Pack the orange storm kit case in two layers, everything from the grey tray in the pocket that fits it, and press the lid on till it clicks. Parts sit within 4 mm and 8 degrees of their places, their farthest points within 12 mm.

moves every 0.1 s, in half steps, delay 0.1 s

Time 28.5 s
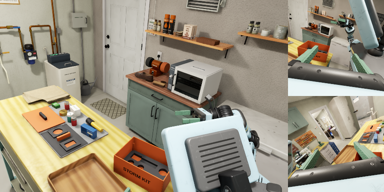C527 R549618440401508489492529595110e658663468 L513639353549508587587496451110e475707279

hold
R503490497 L503492499e500486485
R509472495501500503500e511474494 L506472496501500503500e505460461
R509454493503500503500e521452487 L507456494e515438448
R507450494e530432480 L506452496501500503500e522432447
R497462501e535428473 L500462500500500500500e526442453
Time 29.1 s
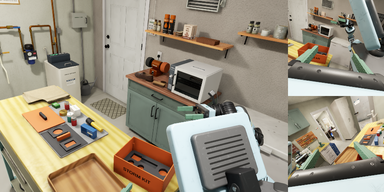C527 R550610438401506489491527596110e661657466 L515631352549508587587498451110e476699273

R491478505498500499500e532434475 L494476504499500497500e525458461
R487500510497500497500e521456481 L488496508498500495500e518478468
R490510509 L491508507
hold
hold
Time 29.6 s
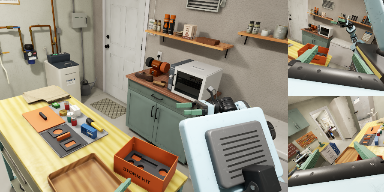C527 R548607440401508489492529595110e667643461 L513628353549508587587496451110e481689264

hold
R501498498 L501498498
B499498500
B498494500
B497490500
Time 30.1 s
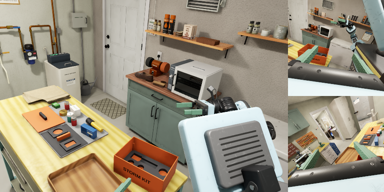C527 R549607440401508489492529595110e667643461 L513628353549507587587496451110e481689264

B496486500
B495482500
B494478500
B493474500
B492471501
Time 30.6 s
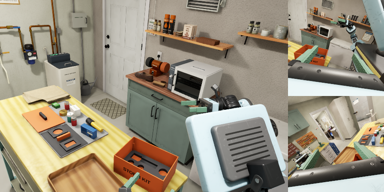C527 R556607447401508489492529595110e674643467 L521628360549508587587496451110e488689270

B491469501
B490467500
B489465500
B489464500
B489463501
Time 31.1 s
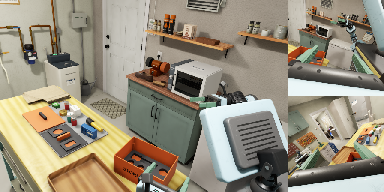C527 R572607460401507489492529595110e690643482 L537628374549508587587496451110e505689284

B489462501
B489462500
B490463500
B490465500
B490467500
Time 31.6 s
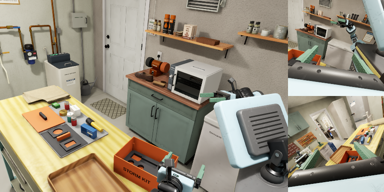C527 R586607474401507489491529595110e703643494 L551628387549508587587496451110e518689296

B491469500
B492471501
B492474501
B493477500
B494480500
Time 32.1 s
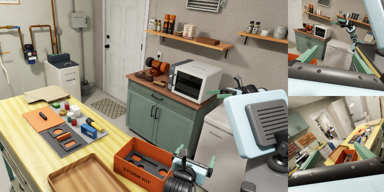C527 R598607485401507489491529595110e716643506 L563628398549508587587496451110e531689307

B496485500
B497489500
B498493500
hold
B500499502
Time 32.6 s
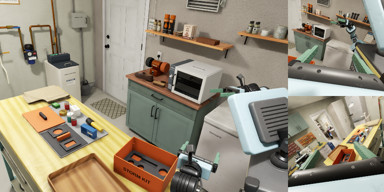C527 R604607490401507489491529595110e722643511 L569628403549508587587496451110e537689313

B499497505
B498495509
B498492513
B497490516
B497488520
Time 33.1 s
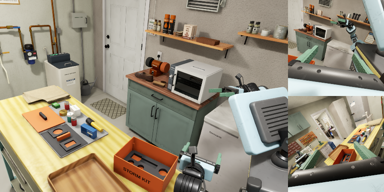C527 R602607489401507486488529595110e720643514 L570628402546508588589496454110e540689311

B496486524
B496484527
B495482530
B495480533
B494478537
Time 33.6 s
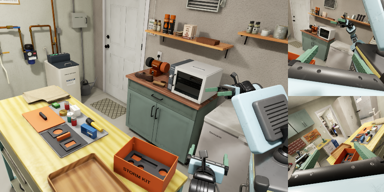C527 R598607490403507476479529593110e714643526 L575628400537508593593496463110e554689307

B494476540
B494475543
B493473545
B493471548
B493470551
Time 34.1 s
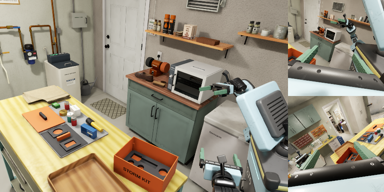C527 R592607491408507461464529589110e701643545 L584628398521508597598496479110e577689304

B492468553
B492467555
B492466557
B491465560
B491463561
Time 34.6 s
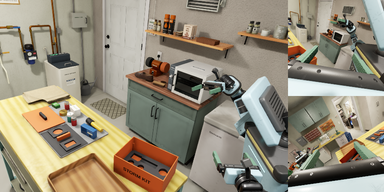C527 R583607491420507440444529578110e674643570 L596628398498508600600496502110e614689305

B491462563
B491462564
B491461565
B491460566
B491460567
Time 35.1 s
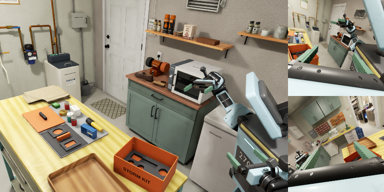C527 R573607488437507422427529562110e642643587 L609628402474508596596496527110e650689316

B491460567
B491460567
B491459568
B491459568
B491460568
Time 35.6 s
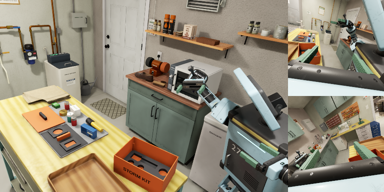C527 R565607483457507410414528543110e613643595 L620628408452508587587496548110e677689331

B491460567
B491460566
B491461565
B491461565
B491462564
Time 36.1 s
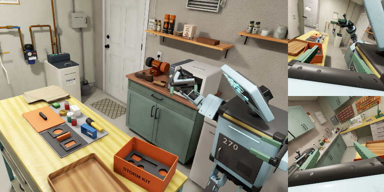C527 R558607476481507402406529520110e576643596 L630628417431508572572496569110e704689357

B491463562
B491464560
B492465559
B492466557
B492467555
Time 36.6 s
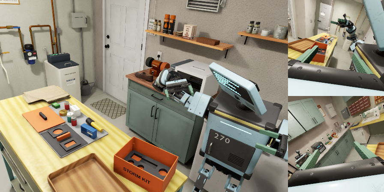C527 R553607468504507400404529498110e542643589 L638628427416508554554496584110e723689387

B492469552
B493471550
B493472547
B493474544
B494475541
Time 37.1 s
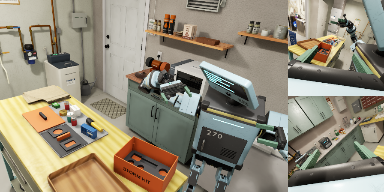C527 R551607461524507403406529479110e516643577 L641628437408508537537496593110e734689414

B494477539
B494479536
B495481532
B496483528
B496485525
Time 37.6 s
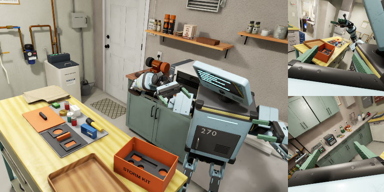C527 R550607456537507407410529467110e499643565 L643628444403508524524496597110e737689436

B496487522
B497489518
B498491515
B498494511
B499496507
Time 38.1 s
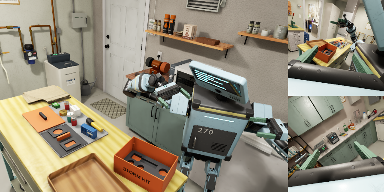C527 R550607453543507410413529460110e490643557 L643628448402508517517496598110e738689447

B499498504
B499498501
B499496500
B498492500
B496487500
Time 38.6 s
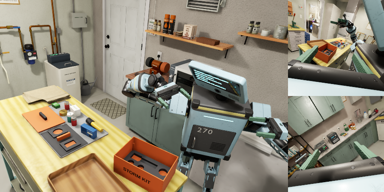C527 R549607452544507411413528459110e488643556 L643628449402507516516496599110e738689450

B495483500
B494480500
B493476500
B492473500
B491470500
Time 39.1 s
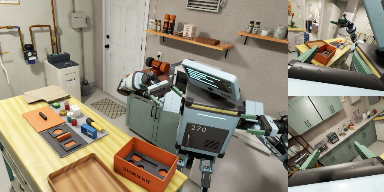C527 R539607458544507411413528460110e479643561 L633628454402507516516496599110e729689454

B490468500
B490466499
B490465499
B489464500
B489463500
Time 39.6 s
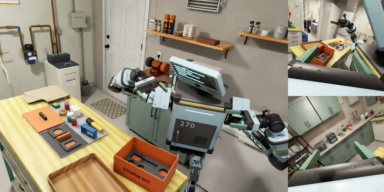C527 R522607467544507410413529460110e463643570 L615628464402508517516496599110e712689463

B489462500
B489462500
B489463500
B489464500
B489466500
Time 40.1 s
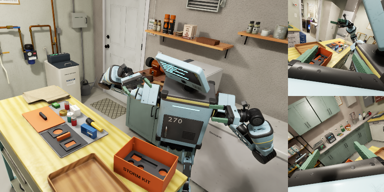C527 R503607477544507411413529460110e444643581 L596628474402508517516496599110e693689473

B490468500
B491470499
B492473499
B493476500
B494480500
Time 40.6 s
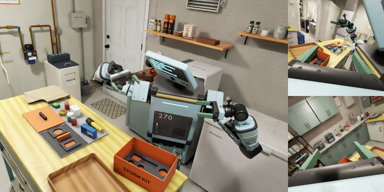C527 R487607486544507410413529460110e428643590 L581628482402508517516496599110e677689482

B495483500
B496487500
B497491500
B499495500
hold
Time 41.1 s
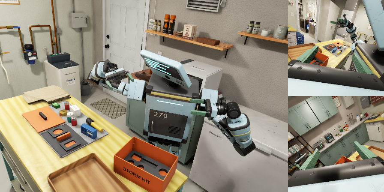C527 R480607490544507410413529460110e420643594 L574628486402508517516496599110e669689486

hold
hold
hold
hold
hold
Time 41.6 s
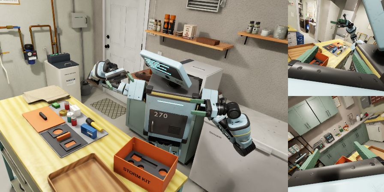C527 R481607490544507410413529460110e420643594 L574628486402508517516496599110e669689486

hold
hold
B492499494
B479497485
B470495479
B472495480
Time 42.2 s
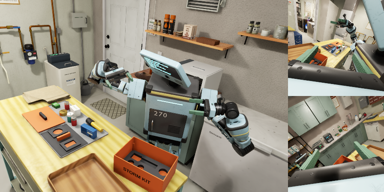C527 R479607496541508409412529462110e421643601 L572628490402508520519496598110e668689488

B484497489
hold
hold
hold
hold
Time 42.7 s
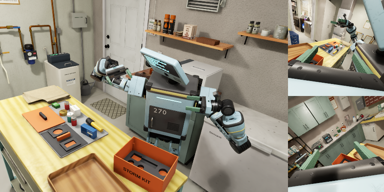C527 R477607504539508408411529465110e422643614 L570628495403508522522496597110e665689492

hold
hold
hold
hold
hold
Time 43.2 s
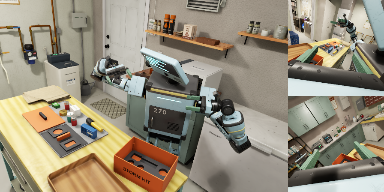C527 R477607506539507408411529465110e422643613 L570628497403508522522496597110e665689492

hold
R497500500
R494502495502502501500
R487504494502504504500
R479506493501504506500e502500504
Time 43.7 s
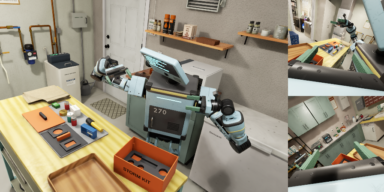C527 R476607505537509408410527466110e423643613 L570628497403508522522496597110e665689492

R471506494502506507500e502498507
R462508492504508508500e504496508
R454510490505510509500e504496511
R446516490505512512500e505496512
R440516492507514514500e506494515
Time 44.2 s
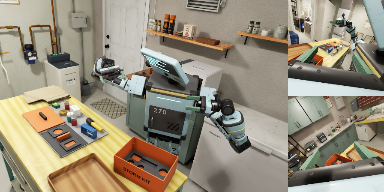C527 R466610503530514406406522473110e423643615 L570628497403508522522496597110e665689492

R430520494509514515500e506496515
R422524498510516516500e508496519
R415526503510516516500e509498520
R410530509513516516500
R405534515514516514500
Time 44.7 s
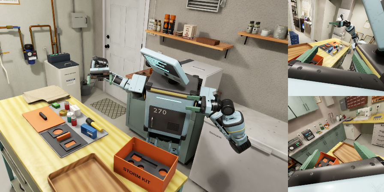C527 R445616503514525404401509488110e425642620 L570628497403508522522496597110e665689492

R398536523516516516500e508504525
R396542529517514514500e507510524
R398548535518514512500e508512525
R398556543520512511500e510514526
R401558551518512510500e511518527
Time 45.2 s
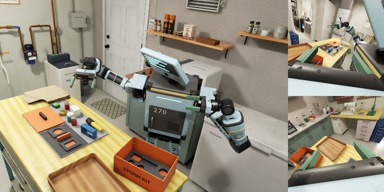C527 R417628511498541409400497501110e427644626 L570628497403508522522496597110e665689492

R406562557518510507500e511520527
R412568560519508505500e509522523
R417570564519506505500e509524523
R427576564519504502500e509526520
R437576564517502498500e509526520
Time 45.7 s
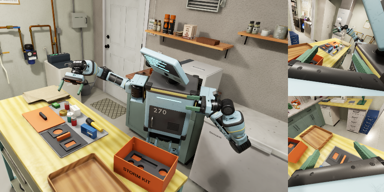C527 R393646527489555417401491507110e430650633 L570628497403508522522496597110e665689492

R446576562515500497500e509528518
R455576561515498497500e507528514
R461580556514498496500e507530511
R471570551511496496500e507528511
R477568546509496495500e507524511
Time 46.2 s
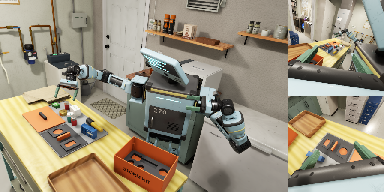C527 R380667544492566425400493505110e432658638 L570628497403508522522496597110e665689492

R484562541508496494500e505524507
R490558534508494494500e503522503
R493550528507496495500e503520503
R495540525505496497500e503514505
R498532519503496497500e502514501
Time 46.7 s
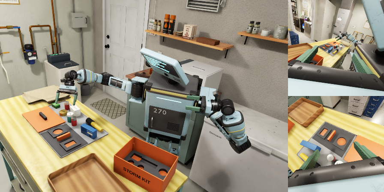C527 R377683554499571430400498500110e434664640 L570628497403508522522496597110e665689492

R500524513503498497500
R499516507
hold
R500502500
hold
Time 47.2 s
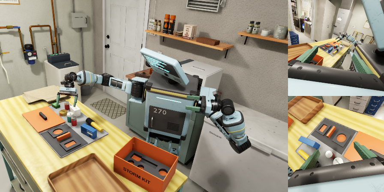C527 R376687556501572431400500498110e435666641 L570628497403508522522496597110e665689492

R500500500
R499500502500500500461
R503510513 L504504483
R506526528500502500500 L512508458500498500500
R508542540500504500500 L538520451500490500500
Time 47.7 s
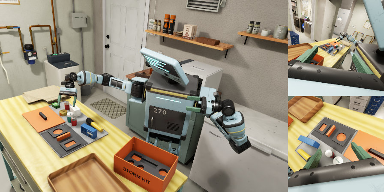C527 R377689558501572431400500498087e435666641 L571629494403508522522496598110e665690492

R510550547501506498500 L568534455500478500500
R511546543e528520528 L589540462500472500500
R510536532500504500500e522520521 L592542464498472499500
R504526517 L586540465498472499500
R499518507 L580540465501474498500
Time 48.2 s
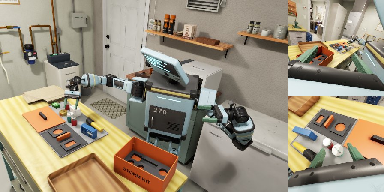C527 R379700569498572431400500503071e443671649 L592638482400507501500496600110e678697508

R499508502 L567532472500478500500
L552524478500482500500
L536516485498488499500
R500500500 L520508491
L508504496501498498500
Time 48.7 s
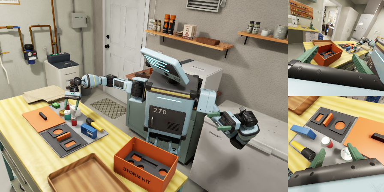C527 R379702569498572431400500503071e443671650 L607645476402507484484497599110e682706521

hold
hold
R492502506500510500500
R483504514500522500500
R477506522500528500500
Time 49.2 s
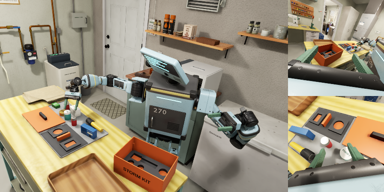C527 R378702570495572431400500508071e444671650 L607645476402508484483496598110e682706522

R474512522500530500500
R475530511500526500500
R478544498500516500500e500512497
R484544492e495518491
R488536490500502500500
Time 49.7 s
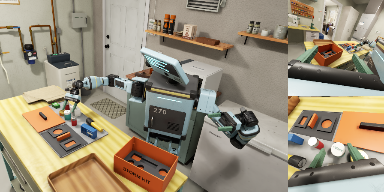C527 R371711572480572434404500529071e446673652 L607645476402508484483496598110e682706522

R494524492
R497512495
hold
R500502500
hold
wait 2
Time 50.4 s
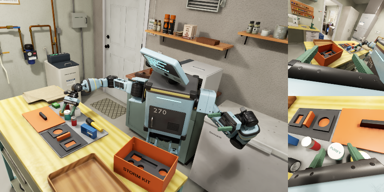C527 R370714571480572434404501529071e445673651 L607645476402508484483496599110e682706522

R500500500500500500471
hold
hold
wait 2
R500500500500500500492
R500486500
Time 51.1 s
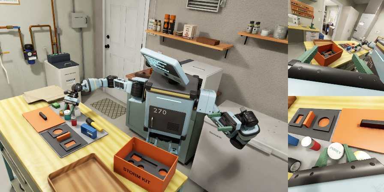C527 R370714571480572434404501529048e445673651 L607645476402508484483496599110e682706522

R500460497
R506432492500494500500
R516410484500484500500e488482493
R533410473499478502500e488490490
R554426459497478500500
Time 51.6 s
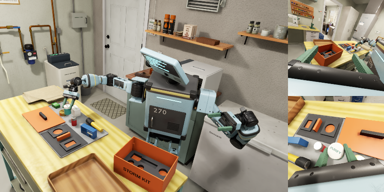C527 R373698569485572432402500522048e444670650 L607645476402508484483496599110e682706522

R570448449497478500500
R580464444497476500500
R586478439498476499500e494500495
R588486437498478499500e490506490
R588490437497478500500
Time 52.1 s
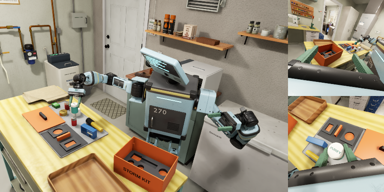C527 R393687554500571429400500501048e442667649 L607645476402508484483496599110e682706522

R588494437497476500500
R588492437498476499500
R589492439498478499500e479496478
R588490437497478500500e476500472
R588490437497478500500e471494466
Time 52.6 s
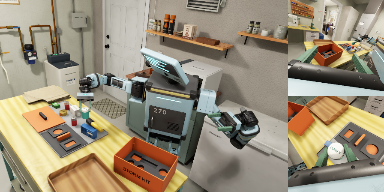C527 R418685537515570430402500480048e438666645 L607645476402508484483496598110e682706522

R589492439498478499500e467490458
R591492437497476497500e465488451
R591492437498476499500e464486447
R591490440498478499500e464482437
R592490438498478499500e463482428
